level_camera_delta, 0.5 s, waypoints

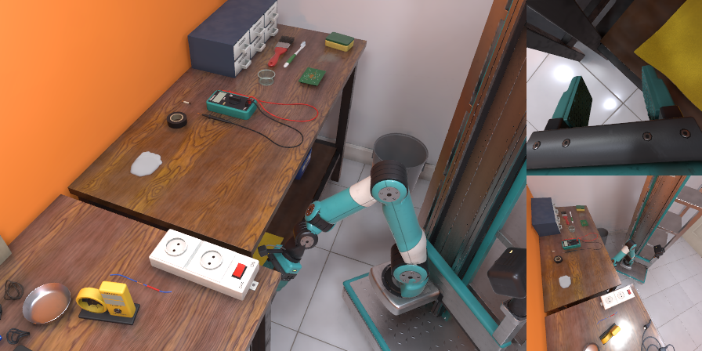R 16 1235 803, -54 78 -30, -47 1 88, 60. Camera 1632, 0 70 72, 100 1 0

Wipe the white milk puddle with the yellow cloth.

R398582534500512503502
